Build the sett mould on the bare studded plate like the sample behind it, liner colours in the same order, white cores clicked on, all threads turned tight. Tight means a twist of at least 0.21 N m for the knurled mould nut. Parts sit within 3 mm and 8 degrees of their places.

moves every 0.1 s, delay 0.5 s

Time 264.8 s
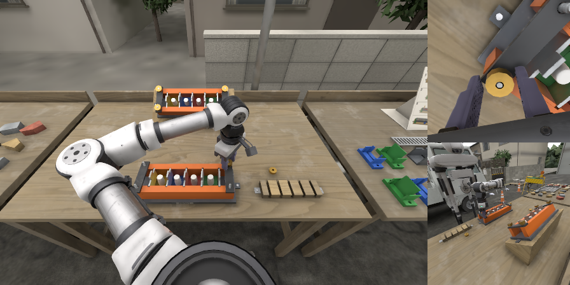C544 R514623346500600501454501411038e432572308 E500545

R500500500500448500500
R500500500501448500500
R500500499500448500500
R500500499500448500500e500494499
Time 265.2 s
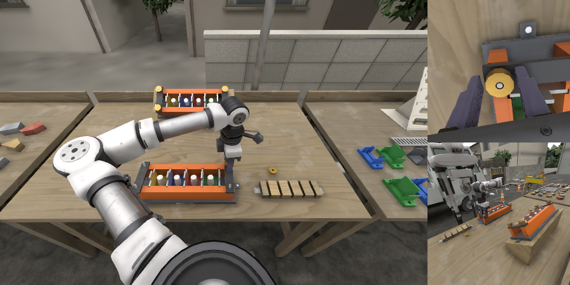C544 R515623346500600500530500405038e432570307 E500545

R500500500500448500500
R499500500500448500500
R499500500500448500500
R500499500501448500500
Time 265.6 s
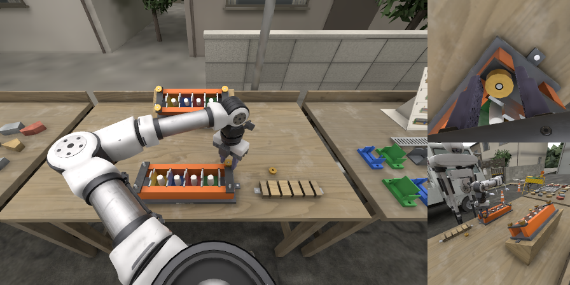C544 R514623346500600500588500453038e432566307 E500545

R500500500500448501500
R500500499500448500500e502491499
R501500500500448500500
R500500500500451500485
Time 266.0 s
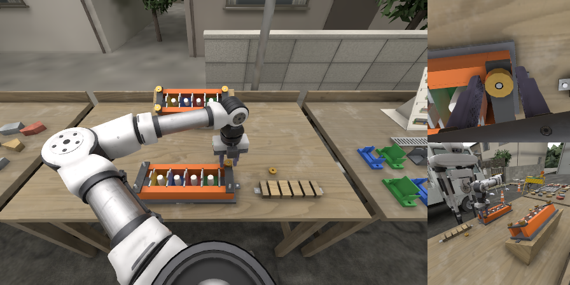C544 R514623346500600500596500529038e432563306 E500545

R500500500500468500500
R500500500500487500500
R500500500500497500500
hold
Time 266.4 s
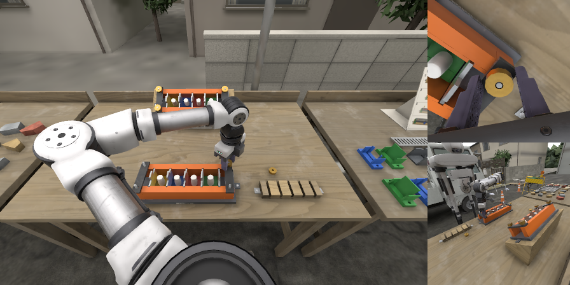C544 R514623345500600500547500588038e433558306 E500545

hold
R500500500500500500495
hold
hold
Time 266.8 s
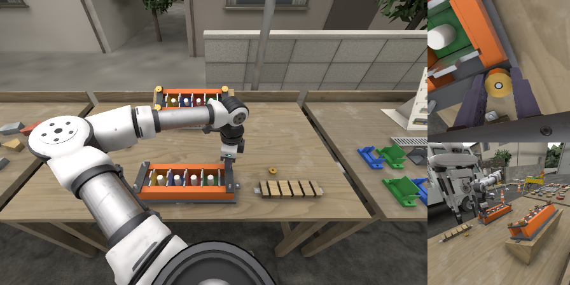C544 R514623346500600500520500598027e433556305 E500545

hold
hold
R500501499
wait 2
R500501500500522500500
R500501500500543500500e498512502
R500501500500552500500
R500501500500553500500
R500501500500553500500
R500501500500553500500e499513502
R500501500500553500500
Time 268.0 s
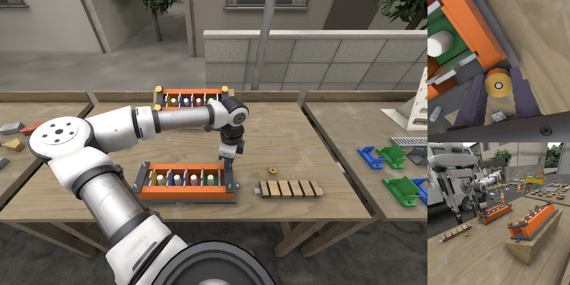C544 R514623346500600500548500587027e433558306 E500545

R500501500499553500500
R500501500499553500500
R500501500500553500500
R500501500500552500500e500513502
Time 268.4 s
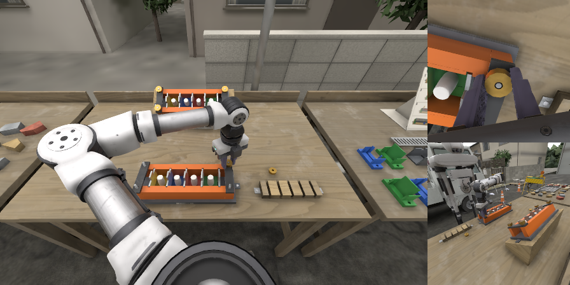C544 R514623346500600500596500528027e432563306 E500545

R500501500500552500500
R500501500500553500500
R500501500499553500500
R501501500499552500500
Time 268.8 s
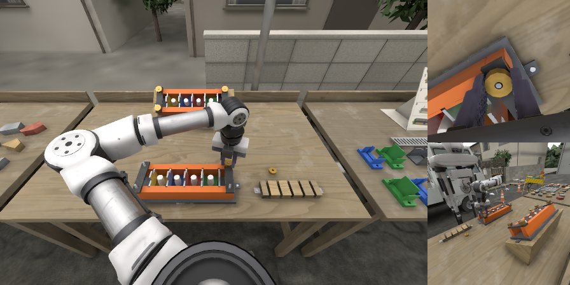C544 R514623346500600500587500451027e432567307 E500545

R501501500500552500500
R501501500499552500500
R501501500499552500500e501510502
R501501500500553500500
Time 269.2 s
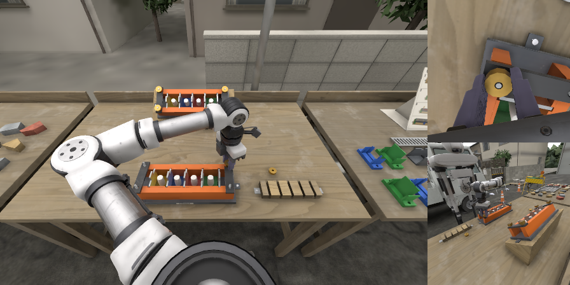C544 R514624346500600500527500404027e432571307 E500545

R501501500500553500500
R501501500499552500500
R501501500499552500500
R501501500499553500500
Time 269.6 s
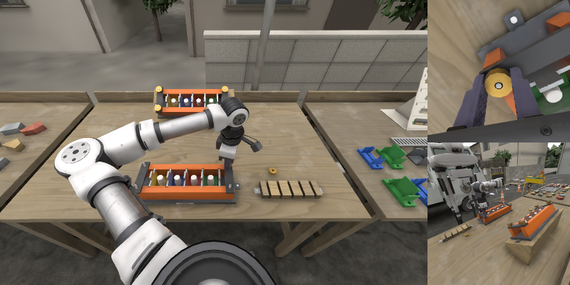C544 R514624346500600500452500412027e432574308 E500545

R501501500500553500500e501508502
R501501500500552500500
R501501500500552500500
R501501500499553500500
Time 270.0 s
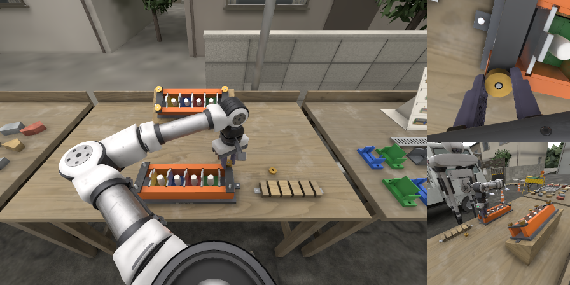C544 R514624346500600500404500472027e432576308 E500545

R501501499499549500511
R501501499500531500500
hold
hold
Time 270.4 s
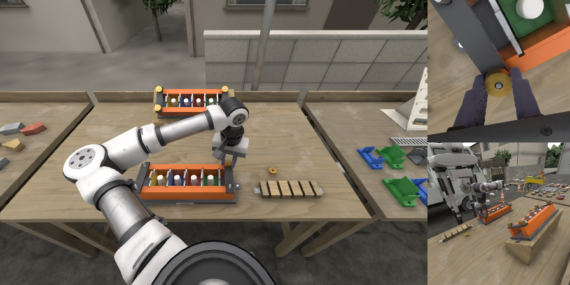C544 R514624346500600500412500548027e433578308 E500545

R500500501500496500500
R500500501500478500500e501502501
R500500500500459500500
R500500500500450500500
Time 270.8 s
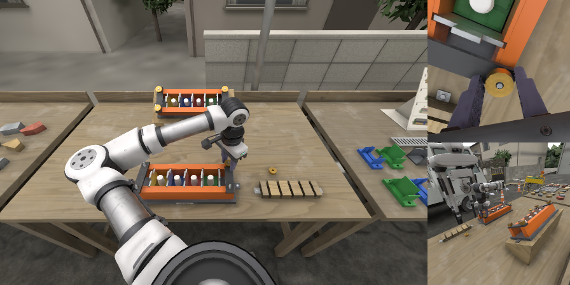C544 R515624345500600500444500583038e433579308 E500545

R500500500500448500500
R500500500500448500500
R500500500500448500500
R499500500501448500500e499499499
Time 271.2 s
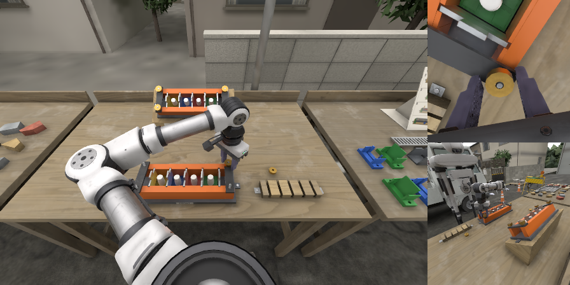C544 R515623345500600500421500561038e433578308 E500545

R499500501501448500500
R500500500500448500500
R500501500500448500500
R500500500500448500500
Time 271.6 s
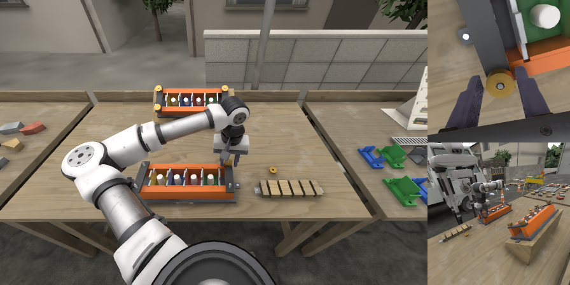C544 R515623345500600500401500488038e433575308 E500545

R500500500500448500500
R500500500501448500500
R500500500501448500500
R500499500500448500500
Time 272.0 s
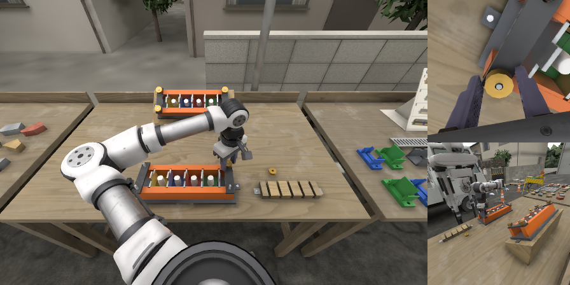C544 R515625346500600500438500422038e432576308 E500545

R500499500500448500500
R500500500500448500500
R500500500501448500500
R500500500501447500500
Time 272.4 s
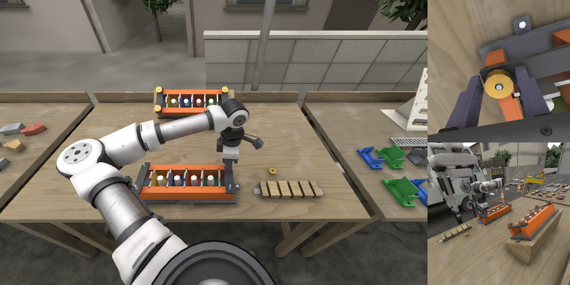C544 R515625346500600500511500401038e432573308 E500545

R500500500500448500500
R500500500500448500500
R500500500500448500500
R500500499500448500500
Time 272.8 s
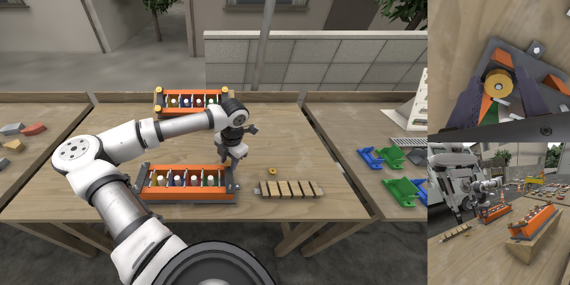C544 R515625346500600500578500437038e432569307 E500545

R500500500500448500500e500494498
R500500500501448500500
R500500500500448500500
R500500499500448500500
